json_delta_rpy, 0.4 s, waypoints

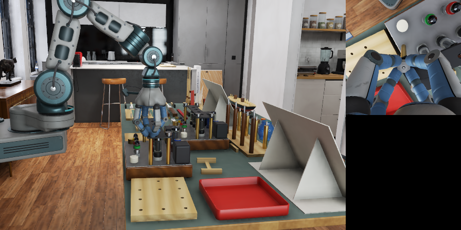R 407 -248 177, 0 0 -100, 100 -8 0, 17, tips 0 -17 157, 18 0 157, 0 18 157, -17 0 157. Base. Camera -113 -1197 470, 53 82 -21, 84 -54 2

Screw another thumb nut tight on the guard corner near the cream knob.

{"arm": {"position": {"x": 1.2, "y": 0.7, "z": 0.9}, "rotation": {"roll": 0.0, "pitch": 0.1, "yaw": -48.8}, "grip": 0.02, "thumb": {"thumb_x": 0.0, "thumb_y": 21.2, "thumb_z": -12.3}, "index": {"index_x": -32.7, "index_y": 0.0, "index_z": -21.4}, "middle": {"middle_x": 0.0, "middle_y": -32.3, "middle_z": -21.4}, "ring": {"ring_x": 31.9, "ring_y": 0.0, "ring_z": -21.0}}}
